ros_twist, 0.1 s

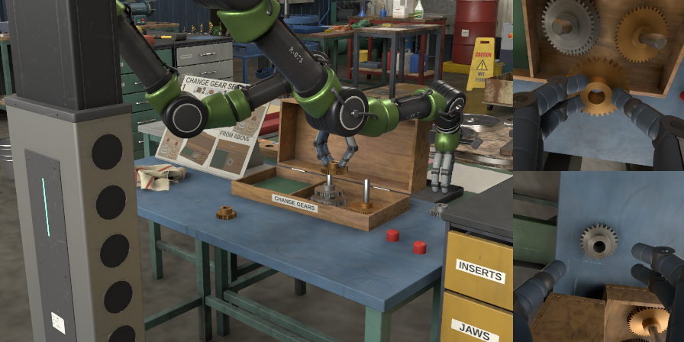R 746 -308 83, -2 -1 -100, -96 -29 2, 65, tips 0 -42 145, 12 40 146, -12 40 147. L 557 -106 144, 0 2 -100, 9 -100 -2, 21, tips 0 20 145, 12 -18 146, -12 -19 146. Base. Camera -733 -1085 600, 69 67 -29, 69 -72 -1

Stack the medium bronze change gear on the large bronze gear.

right_twist: {linear: {x: 0.000, y: 0.000, z: 0.000}, angular: {x: 0.00, y: 0.00, z: 0.00}}
right_gripper: {position: 0.065}
right_thumb: {thumb_x: 0.000, thumb_y: 0.000, thumb_z: 0.000}
right_index: {index_x: 0.000, index_y: 0.000, index_z: 0.000}
right_middle: {middle_x: 0.000, middle_y: 0.000, middle_z: 0.000}
left_twist: {linear: {x: 0.026, y: -0.005, z: -0.004}, angular: {x: 0.00, y: 0.00, z: 0.00}}
left_gripper: {position: 0.007}
left_thumb: {thumb_x: 0.000, thumb_y: 0.000, thumb_z: 0.000}
left_index: {index_x: 0.000, index_y: 0.000, index_z: 0.000}
left_middle: {middle_x: 0.000, middle_y: 0.000, middle_z: 0.000}
cmd_vel: {linear: {x: 0.000, y: 0.000}, angular: {z: 0.00}}
